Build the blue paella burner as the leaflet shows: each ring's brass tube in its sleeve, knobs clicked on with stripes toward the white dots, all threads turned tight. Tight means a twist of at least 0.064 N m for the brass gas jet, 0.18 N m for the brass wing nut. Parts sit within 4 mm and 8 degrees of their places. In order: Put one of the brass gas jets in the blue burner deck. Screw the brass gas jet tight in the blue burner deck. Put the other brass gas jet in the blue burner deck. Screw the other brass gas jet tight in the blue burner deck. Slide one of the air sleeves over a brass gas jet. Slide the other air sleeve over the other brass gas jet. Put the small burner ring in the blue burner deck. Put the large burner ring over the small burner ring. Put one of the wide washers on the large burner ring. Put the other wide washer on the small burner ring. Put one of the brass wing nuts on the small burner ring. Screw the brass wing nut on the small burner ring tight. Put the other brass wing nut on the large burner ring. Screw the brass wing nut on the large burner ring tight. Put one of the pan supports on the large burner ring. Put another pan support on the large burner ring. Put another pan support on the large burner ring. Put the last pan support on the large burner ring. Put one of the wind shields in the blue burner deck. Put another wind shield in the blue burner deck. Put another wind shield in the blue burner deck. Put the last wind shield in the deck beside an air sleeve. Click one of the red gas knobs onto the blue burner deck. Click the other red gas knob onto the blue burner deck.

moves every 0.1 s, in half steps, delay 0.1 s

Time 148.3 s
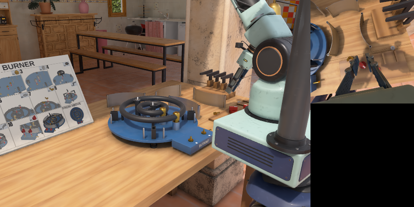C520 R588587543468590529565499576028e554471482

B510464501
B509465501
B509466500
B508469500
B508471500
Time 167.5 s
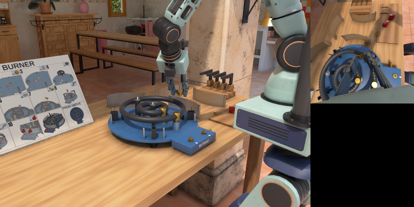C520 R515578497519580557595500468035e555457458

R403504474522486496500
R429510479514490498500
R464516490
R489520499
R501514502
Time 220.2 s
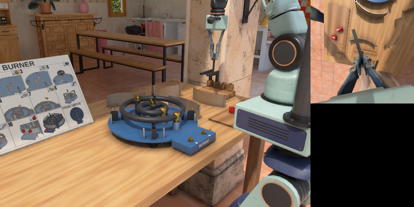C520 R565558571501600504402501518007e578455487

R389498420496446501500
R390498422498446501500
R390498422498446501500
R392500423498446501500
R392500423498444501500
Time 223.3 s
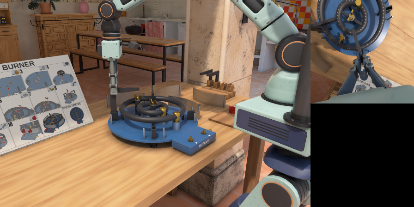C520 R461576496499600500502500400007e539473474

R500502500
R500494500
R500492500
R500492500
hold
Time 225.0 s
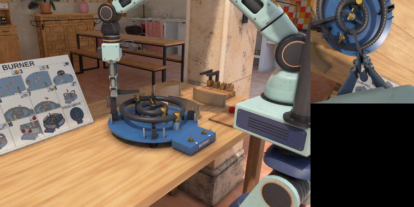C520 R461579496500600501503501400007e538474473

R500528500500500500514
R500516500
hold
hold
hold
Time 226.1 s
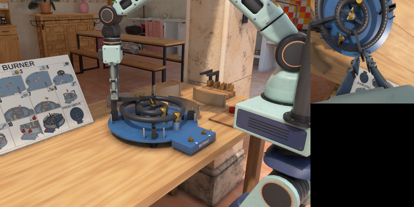C520 R462579497499600501501501400021e540472474

R569484565500532500500
R588490580498542501500
R596494586500548500500
R599494590500552500500
R599496590500554500500
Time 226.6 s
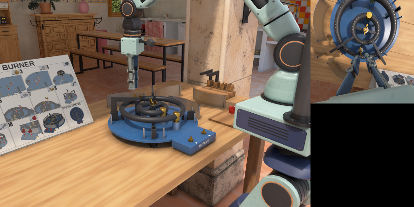C520 R480575514499600501470501405021e550465477

R599498590500556500500
R597498590499556498500
R599498590499558498500
R599498590502560499500
R599496590502558499500
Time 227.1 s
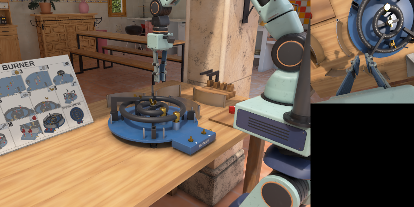C520 R510575542499600501422500437021e562460485

R595496589500558500500
R597498588500560500500
R597498588501560498500
R597498590501558498500
R599498590502558499500
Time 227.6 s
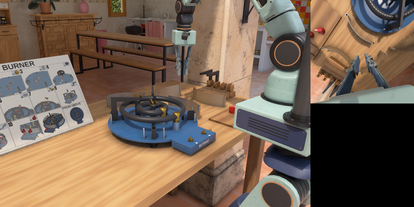C520 R536573567500600502401500489021e566463495

R600498592502558499500
R597498588502556499500
R600500592502554499500
R599500590502552499500
R597500588502550499500
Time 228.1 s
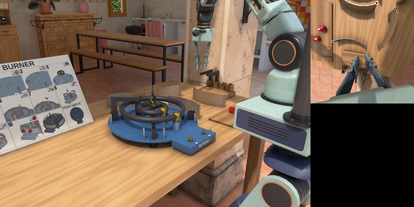C520 R561573589501600502407500536021e570470506

R592504586502544499500
R577510571502536499500
R557514552502526499500
R529518527502514499500
R511520509
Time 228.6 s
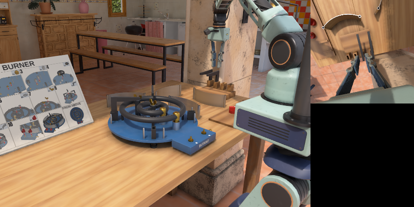C520 R582575609502600502427501568021e578485523

R501514502
hold
hold
hold
R498520499e490508501
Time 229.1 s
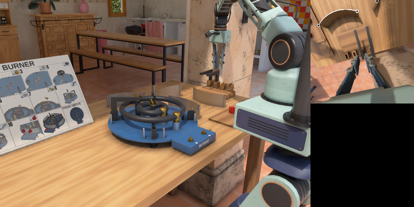C520 R584577611502600502428500570021e579486524

R498540499
R499546498
R500536500500498500478
R500520500
hold
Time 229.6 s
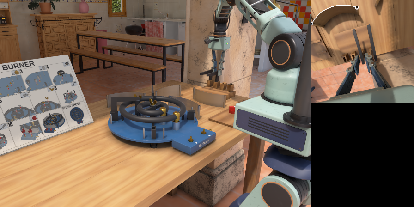C520 R584587611503600502427500569013e577490525

hold
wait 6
R500496500
hold
hold
R499478498
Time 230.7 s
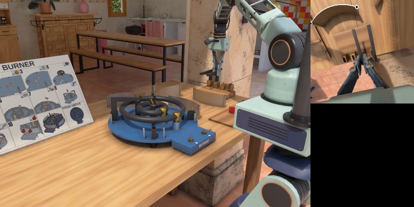C520 R584587611503600502427500569007e577490525

R499458498
R499440498
R497436497500498500500
R485430477500480500500
R471430452500458500500
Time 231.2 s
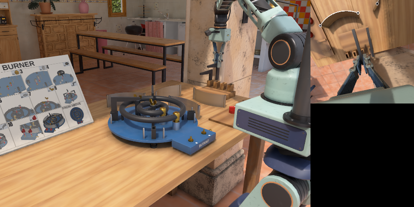C520 R582572608502600503423500564007e578482521

R454444422500442500500
R441464398498432499500
R433478386498422499500
R433486384496420499500
R433494386496418501500
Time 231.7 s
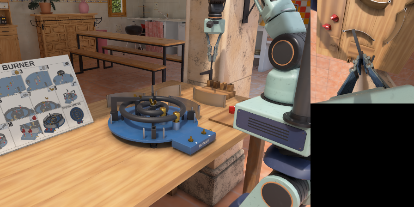C520 R567562582501600504400501505007e577461498

R433498386496414501500
R433498384496412499500
R433498386498412499500
R434500388498410501500
R433500384496408501500
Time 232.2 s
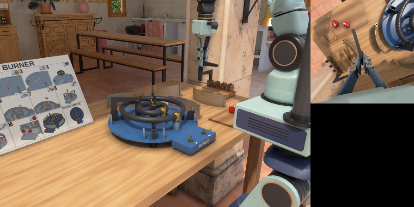C520 R549563551499600503430501429007e582450478

R433498386496408499500
R433498386498408499500
R433500386498408499500
R433500386498408499500
R433498386498410499500
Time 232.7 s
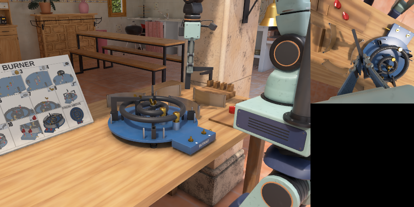C520 R533563522499600501501501400007e585447468

R436498387498412501500
R435500386498412501500
R434500388498414499500
R431500387498416499500
R434504388498420501500
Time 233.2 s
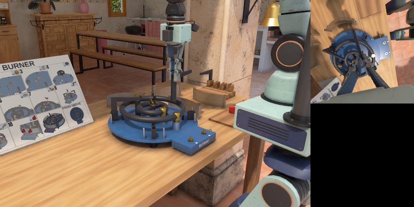C520 R513563488501600500580500440007e583446461

R434510388498424501500
R437518391498430501500
R447532411498440501500
R463542436499454502500
R479540464499472502500
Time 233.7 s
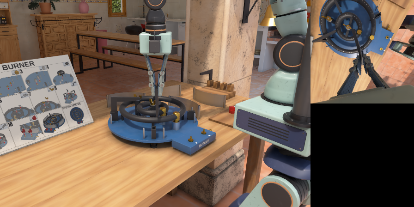C520 R499569463501600501600499494007e573449462

R493530490
R501516502500498500500
hold
hold
hold
hold
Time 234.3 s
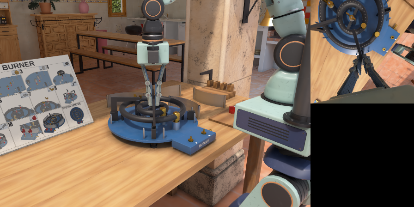C520 R498574460501600501600499502007e567451463

hold
R500500500
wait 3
R500506500501500502500
R500514500
R500516500
R500514500
R500508500
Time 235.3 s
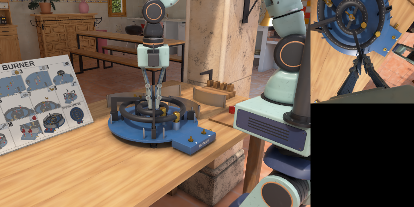C520 R497577460500600501600500502007e566452464

hold
hold
hold
R500518500e489504497
R500534500
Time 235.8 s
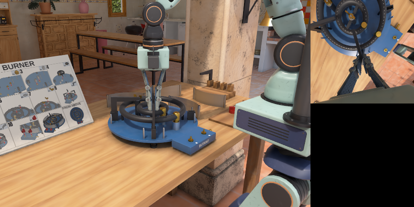C520 R497580460500600501600500502007e564453464

R500536500
R502528499500500500514
R502516499
hold
hold
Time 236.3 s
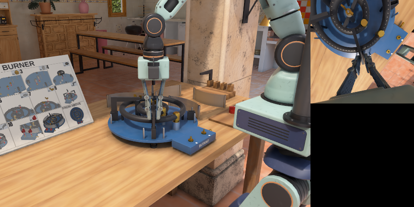C520 R498586460500600501600500502020e561455464

hold
hold
R498478501
R501456502500502500500
R508454514500510500500
R518464532500522500500
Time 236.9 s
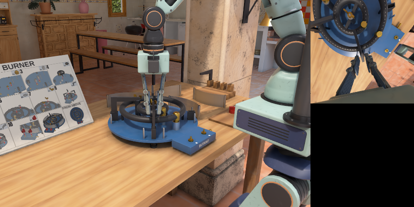C520 R498580461500600501600500501021e564453464

R534478567500542500500
R550488598498560501500
R559494616498572501500
R560496618499578498500
R562498619499584498500
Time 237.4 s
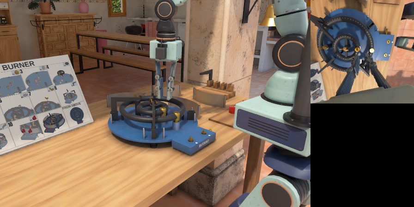C520 R511575488500600500584500445021e575449466

R560498620502586499500
R563498621502590499500
R561498622502592499500
R561498624502594499500
R560498620500594500500
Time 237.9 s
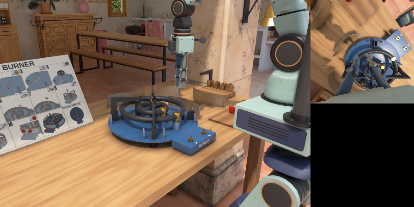C520 R526575518499600500522500402021e578449471

R562498619502596499500
R563498621502598499500
R563498621502596499500
R561498622502594499500
R561498622502594499500
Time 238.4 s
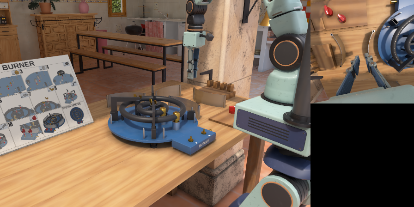C520 R544574554499600501430500429021e575456486

R563498621502594499500
R562498619504592499500e476546561
R560498620504590499500
R558498621504588499500
R563498623502586499500
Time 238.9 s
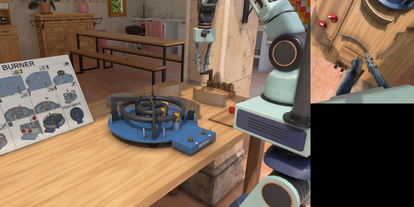C520 R561573588501600502400501508021e570470505

R562498619502580499500
R560500620504576499500
R551508604504562499500
R540516578502546501500
R522522546502528501500
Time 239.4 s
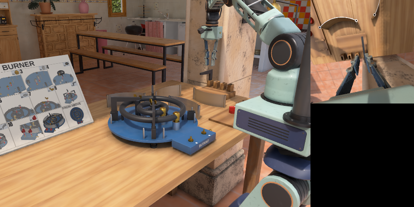C520 R574574614503600501422502563021e573490524

R508524519
R499516502504502499500
hold
hold
hold
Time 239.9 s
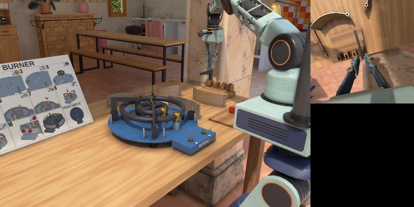C520 R576578618503600503428500569021e576497529

R500520500
R499540498
R499546498
R500536500500500500478
R500520500
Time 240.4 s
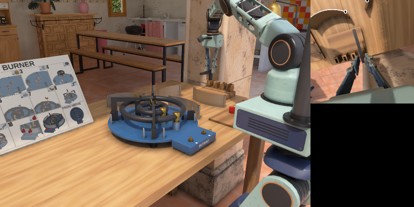C520 R576585618503600503428500569021e575499529

hold
hold
hold
hold
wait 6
R498478499
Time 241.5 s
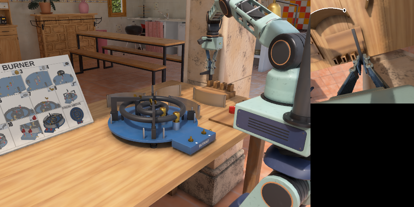C520 R576587618503600503428500569007e575500530

R498458499
R499440498
R498440494
R491452478498504501500
R482472453498508501500
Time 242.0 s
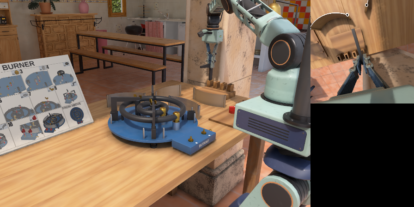C520 R575574617503600503428500569007e575493527

R471482421500512500500
R462486392500516500500
R456488377498520501500e454416405
R455492376498522499500e462428405
R455494376496524499500e475436407
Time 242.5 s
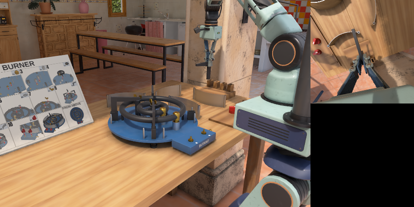C520 R567571592502600503439498579007e565471503

R457496375496526501500
R455496374498526501500
R455496376498526501500
R455494376496526501500
R455496376496526501500
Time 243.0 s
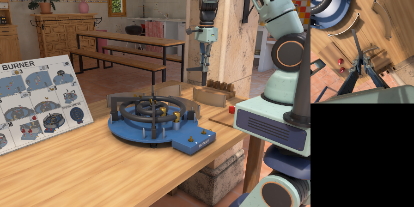C520 R556570561501600503457498590007e564458482

R455496376498526499500
R456496377498524501500
R456496377498524501500
R456496377498524501500
R456498377498522501500
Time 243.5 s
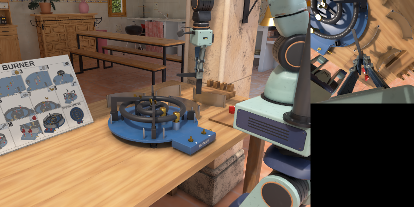C520 R543570524501600502483498598007e578447458

R457502383498520501500
R466508404498516501500
R475512430498512501500
R487516464
R497518488
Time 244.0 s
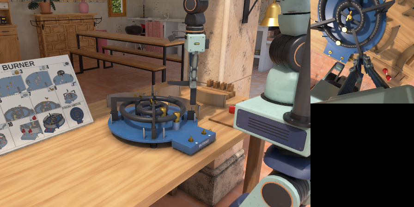C520 R534572498501600502497498600007e585445454

R500512500499502502500
hold
hold
hold
hold
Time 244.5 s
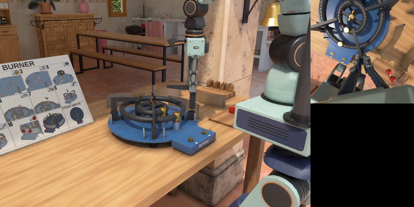C520 R534574497500600501498499600007e584445454

hold
R498506501
R496512501
R498516501502498499500
R500516500
hold
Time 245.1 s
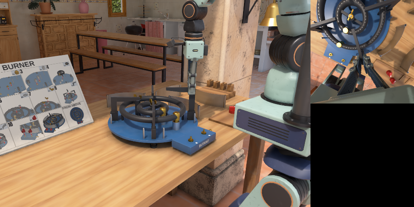C520 R533577498500600502497498600007e581446453

R500502500
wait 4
R500500500
hold
hold
hold
R500518500
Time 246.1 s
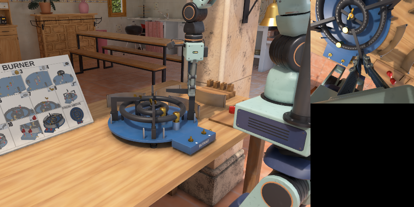C520 R533578498500600502497498600007e580446453

R500534500
R500536500
R500528500500500500514
R502516499
hold
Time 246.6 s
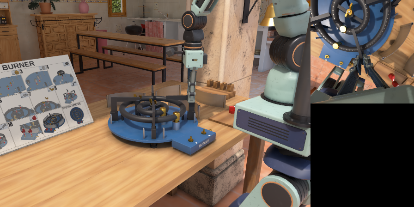C520 R533585498500600502497498600010e572449454

hold
hold
hold
R500480500
R501462502500502500500
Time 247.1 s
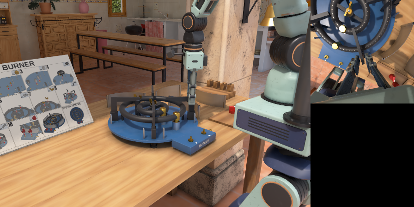C520 R533585497500600502497498600021e572449454

R501458510500506500500
R501468525500510500500
R502482556500526500500
R504494586498542501500e446518514
R505506611498554501500
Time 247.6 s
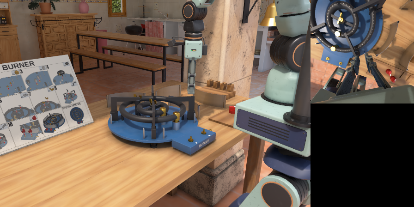C520 R534577509500600501517499599021e573448455

R506514621500562500500
R508528621502566499500
R509542610502562499500
R507558579502550501500
R503564547502536501500
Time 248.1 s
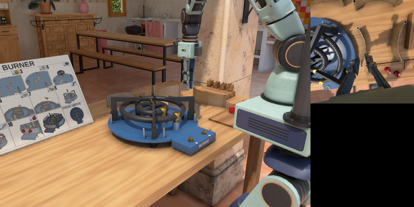C520 R536586538501600500566499575021e550462470

R501550518502520501500
R501530504502508501500
R499514498
hold
hold
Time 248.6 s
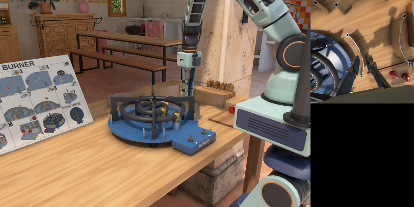C520 R536594541500600501573499568021e546467474

hold
R500522500
R500542500
R500546500
R500536500500500500478
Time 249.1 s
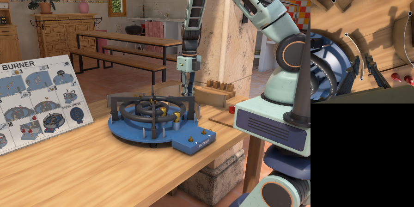C520 R536601541500600501573499568021e544470477

R499520498
hold
hold
hold
hold
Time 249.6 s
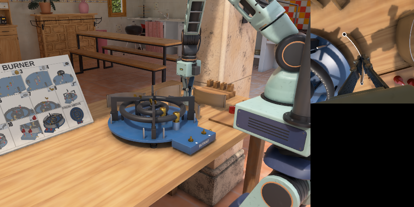C520 R536603541500600501573499568003e543471478

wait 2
R500480500
R497458497
R487434483500498500500
R473420464500494500500
R463418451499492498500
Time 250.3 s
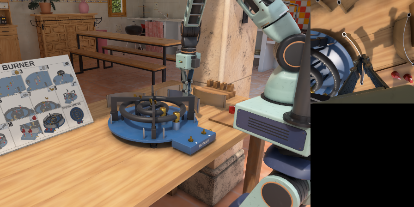C520 R534593538500600502572499569003e546467473

R458428443499494498500
R466456454499496498500
R476480467498496501500
R487502483
R496516495
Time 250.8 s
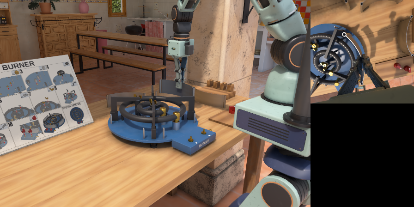C520 R525580526500600502569499573003e553459459

R500514500
hold
hold
R500506500
R498514501
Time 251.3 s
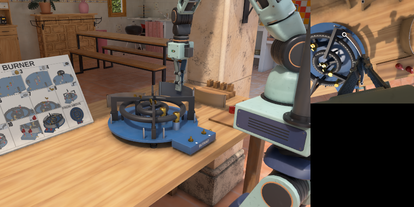C520 R525582526500600501569499573003e552459460

R500518500
R500516500
hold
R500502500
hold
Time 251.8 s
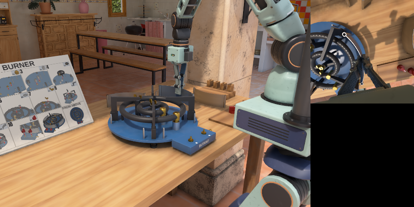C520 R525586526500600501569499573003e550461461

hold
R500520500
R500538500
R500542500
R500532500500500500512
R500518500
